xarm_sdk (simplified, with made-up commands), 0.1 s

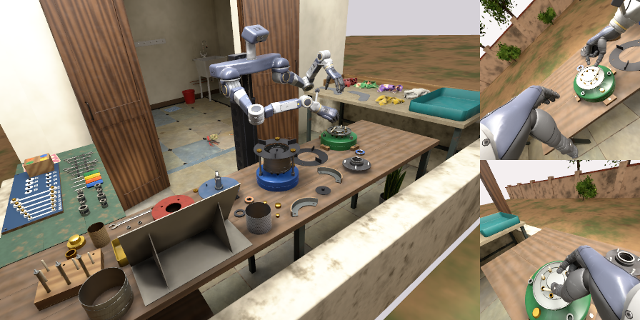R 540 225 178, -19 66 -73, 95 30 3, 11, tips 15 28 125, 15 65 126, 7 44 74, -9 40 66, -21 39 60. L 372 412 292, 0 0 -100, -100 9 0, 96, tips 15 12 123, 21 -106 124, 4 -106 125, -13 -107 122, -28 -104 102. Base. Camera 1550 -1107 782, -75 46 -47, 56 82 -9
right.set_servo_cartesian([540.1, 224.9, 177.5, 177.8, -43.2, 109.0])
right.set_gripper_position(96)
right.move_thumb(15.0, 28.3, 124.7)
right.move_index(14.9, 64.7, 125.9)
right.move_middle(6.6, 43.6, 74.1)
right.move_ring(-9.5, 40.0, 66.0)
right.move_little(-21.5, 39.2, 59.6)
left.set_servo_cartesian([372.0, 411.6, 292.1, 179.7, -0.3, -95.3])
left.set_gripper_position(850)
left.move_thumb(15.1, 12.0, 123.1)
left.move_index(21.1, -105.7, 124.2)
left.move_middle(4.0, -106.2, 125.3)
left.move_ring(-12.5, -106.9, 121.5)
left.move_little(-28.1, -104.4, 102.2)
base.move(0.0, 0.0, 0.0)

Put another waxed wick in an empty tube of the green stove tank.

right.set_servo_cartesian([544.9, 213.1, 163.6, 178.4, -52.4, 109.5])
right.set_gripper_position(98)
right.move_index(14.6, 65.0, 125.9)
right.move_middle(6.6, 43.1, 74.1)
right.move_ring(-9.5, 40.0, 66.1)
right.move_little(-21.3, 39.2, 59.4)
left.set_servo_cartesian([371.9, 411.7, 291.9, 179.7, -0.2, -95.3])
